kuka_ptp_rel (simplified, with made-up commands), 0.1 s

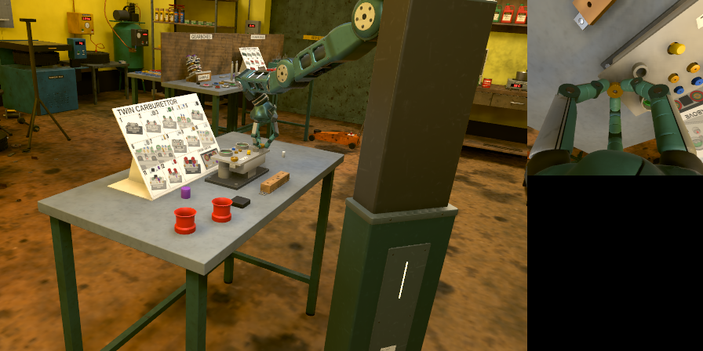R joints -16 54 30 -31 -111 -53, 586 90 111, 0 0 -100, 42 91 0, 21, tips 0 -19 152, 16 9 152, -17 10 152. Torso joints 816. Base. Camera -829 619 545, 87 -34 -35, -34 -94 7

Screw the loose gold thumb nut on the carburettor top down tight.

PTP_REL {A1 -0.60, A2 -3.08, A3 6.18, A4 -2.75, A5 2.64, A6 -9.26}
GRIP(22.8)
